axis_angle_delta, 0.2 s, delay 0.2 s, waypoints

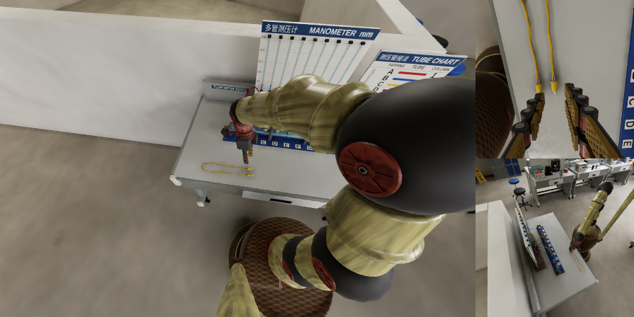R 418 191 121, -1 -10 -99, 99 -10 0, 30. Base. Camera 41 200 761, 49 5 -87, 10 -100 0

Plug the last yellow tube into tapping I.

position: 0.0 0.0 -3.0; rotation: -0.45 0.33 0.83 0.2; gripper: 2.7
base: 0.1 0.0 0.0
